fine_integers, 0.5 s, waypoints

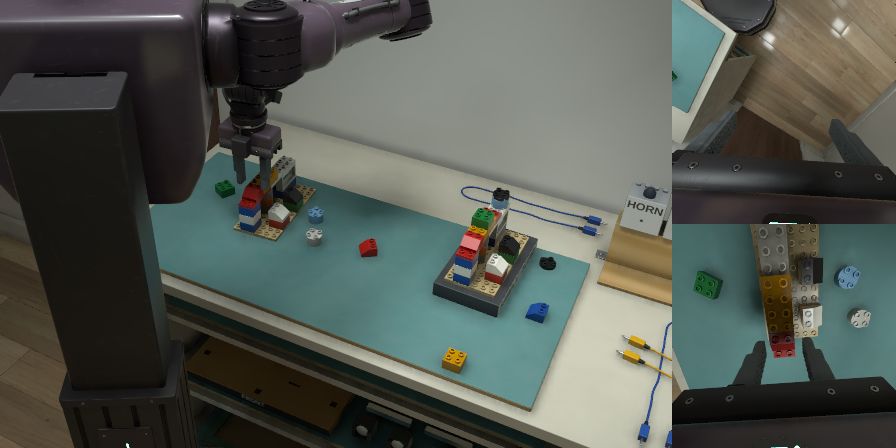R 370 -174 123, 0 0 -100, -45 -89 0, 42. L 433 353 455, 0 0 -100, 0 100 0, 110. Base. Camera -922 -262 991, 80 -5 -60, -5 -100 1
37024,-17372,12265,30537,-7257,-19,4245,43268,35303,45538,-5,-31396,4,11000,0,0,0

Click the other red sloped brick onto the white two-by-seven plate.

33442,-25546,12147,28655,-12785,-27,4245,43249,35331,45528,-3,-31411,-3,11000,-50,13,-1
